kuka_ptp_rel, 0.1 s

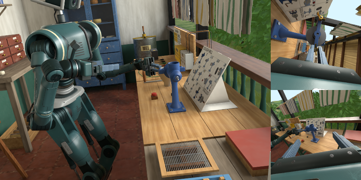R joints 4 31 45 122 -74 89 -36, 379 -324 357, 60 79 -14, 80 -60 1, 110. L joints -6 26 0 114 -84 35 24, 484 178 200, 73 -68 2, -3 0 100, 13. Torso joints 439. Base. Camera 739 -1169 560, -28 90 -33, 96 25 -11

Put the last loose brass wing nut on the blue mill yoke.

L: PTP_REL {A1 0.10, A2 -0.04, A3 -0.23, A4 0.02, A5 -0.26, A6 -0.16, A7 0.19}
L: GRIP(6.1)
